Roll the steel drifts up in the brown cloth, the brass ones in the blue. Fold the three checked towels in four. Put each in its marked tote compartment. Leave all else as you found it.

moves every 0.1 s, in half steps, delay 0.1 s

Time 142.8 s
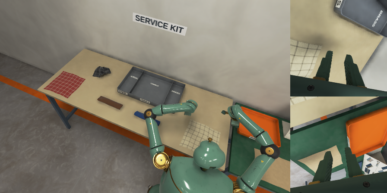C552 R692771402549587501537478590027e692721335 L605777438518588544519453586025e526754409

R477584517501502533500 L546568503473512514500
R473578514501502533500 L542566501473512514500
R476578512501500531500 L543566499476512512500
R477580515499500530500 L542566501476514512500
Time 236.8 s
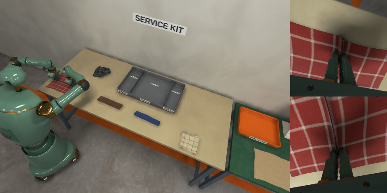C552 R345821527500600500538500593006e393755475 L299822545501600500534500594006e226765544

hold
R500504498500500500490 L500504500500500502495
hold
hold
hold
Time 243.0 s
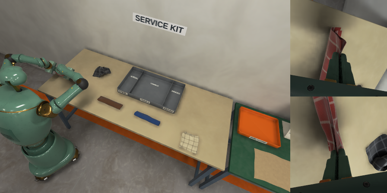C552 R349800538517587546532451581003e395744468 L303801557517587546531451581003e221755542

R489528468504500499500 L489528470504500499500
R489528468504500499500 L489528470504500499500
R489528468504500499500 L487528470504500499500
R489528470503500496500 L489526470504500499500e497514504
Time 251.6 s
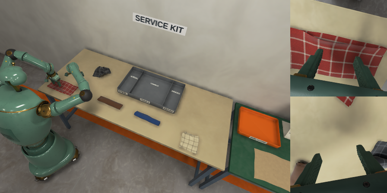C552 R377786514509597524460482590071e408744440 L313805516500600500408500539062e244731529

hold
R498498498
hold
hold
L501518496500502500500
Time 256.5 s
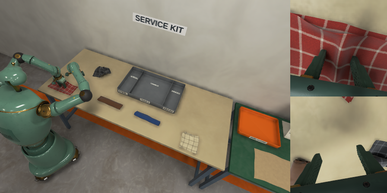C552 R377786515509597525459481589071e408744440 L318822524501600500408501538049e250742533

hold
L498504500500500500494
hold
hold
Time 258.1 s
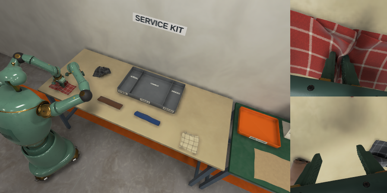C552 R377786515509597525459481589071e408744440 L318822524500600500408500538013e250742533

L500504498500500500493
hold
L498504500500500500504
L498504500500500500495
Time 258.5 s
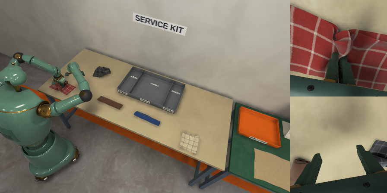C552 R377786515509597525459481589071e408744440 L318822524500600500408500538004e250742533

hold
hold
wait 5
L498494498
L498484498
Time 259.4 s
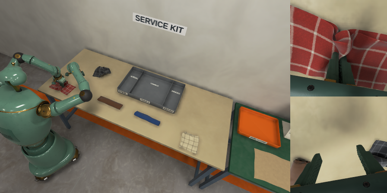C552 R377786515509597525459481589071e408744440 L318822524500600500408500538003e250742533

L500478500
L500476500
L500476498
L500474498
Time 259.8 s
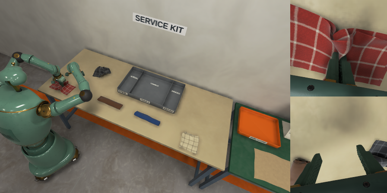C552 R377786515509597525459481589071e408744440 L318818524500600500408500538003e250740532

L500466498499500496500
L503456496495500491500
L505452495494500489500
L505452497496500489500
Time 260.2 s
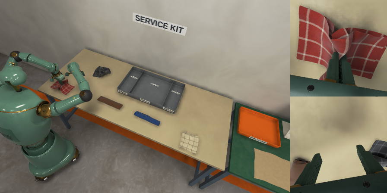C552 R377786515509597525459481589071e408744440 L319810524503600499408504538003e247737532

L505452495496500489500
L507454495496500487500
L513456492493500481500
L520458487490500474500
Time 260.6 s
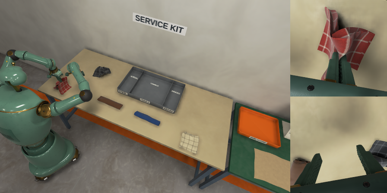C552 R377786515509597525459481589071e408744440 L320800523512599496408513538003e242734532

L525458486489500470500
L523460485489500470500
L513476492493500481500
L505492497497500493500
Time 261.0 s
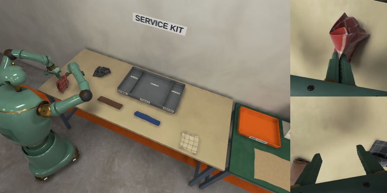C552 R377786515509597525459481589071e408744440 L325791520532594488413534536003e235736534

hold
hold
hold
hold
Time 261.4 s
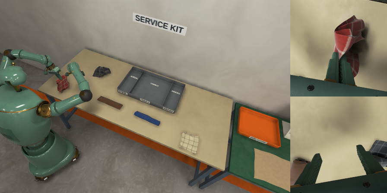C552 R377786515509597524459481589071e408744440 L325790520535593487414537536003e234736534

hold
hold
hold
hold
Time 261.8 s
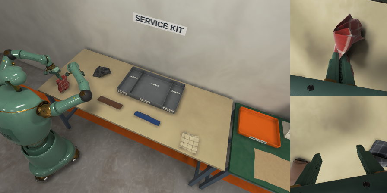C552 R377786515509597524459481589071e408744440 L325790520535593487414537536003e234736534

hold
hold
hold
hold
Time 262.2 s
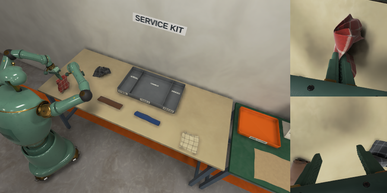C552 R377786515509597524459481589071e408744440 L325790520535593487414537536003e234736534

hold
hold
hold
hold
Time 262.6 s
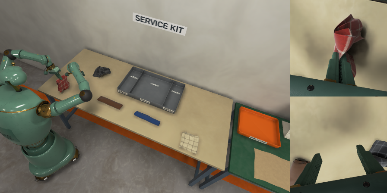C552 R377786515509597524459481589071e408744440 L325790520535593487414537536003e234736534

hold
hold
hold
R488504486503488507505
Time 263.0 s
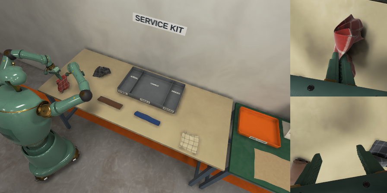C552 R377786515509597524459481589071e408744440 L325790520535593487414537536003e234736534

R478510470508474513510
R477512464509470518500
R477512466509470518505
R475514466509470518500
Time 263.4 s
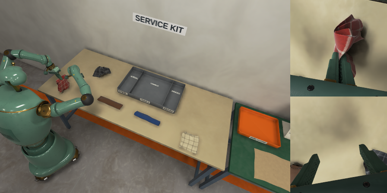C552 R374788510498596529448474581081e411749433 L325790520535593487414537536003e234736534

R475512464509472518505
R477512464507472517500
R477512464507470517505
R477512464509470518500
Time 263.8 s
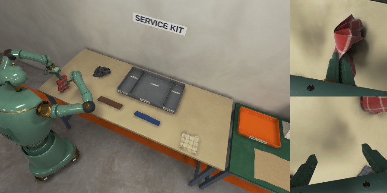C552 R369791502479592533435461566091e414757423 L325790520535593487414537536003e234736534

R475510464509470518505
R475510464507470517500
R478510462507472517505
R478512462507472517500
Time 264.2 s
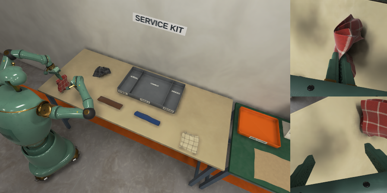C552 R364794495460586532428449547101e414765413 L325790520535593487414537536003e234736534

R478510462509470518505
R478510460509470518500
R480510462508474515500
R487506478504484511500
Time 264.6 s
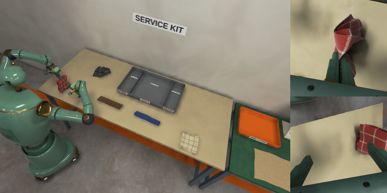C552 R359796486443577527427437526110e413770405 L325790520535593487414537536003e234736534

hold
hold
hold
R498498498
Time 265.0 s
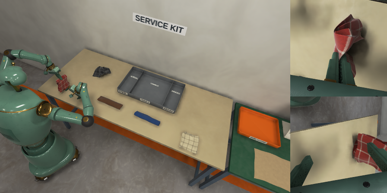C552 R357797484437574525429433520110e413772403 L325790520535593487414537536003e234736534

L496498499
L481494505499500496500
L464488512497500491500
L453486517495500491500
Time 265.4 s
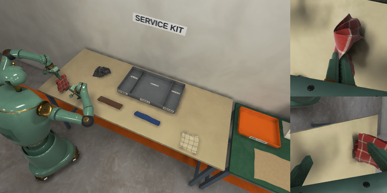C552 R357797483437574525429433520110e413772403 L323789521537592487415539535003e232737535

L453486515495500491500
L455494515497500493500
L453504517499502496500
L453510517498502498500
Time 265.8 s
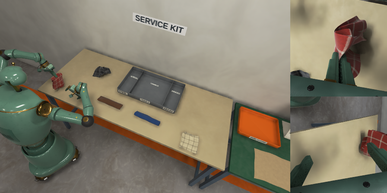C552 R357797483437574525429433520110e413772403 L313788525542589484418545535003e219740537

L453510517498500498500
L459516514
L466522513
L468526511
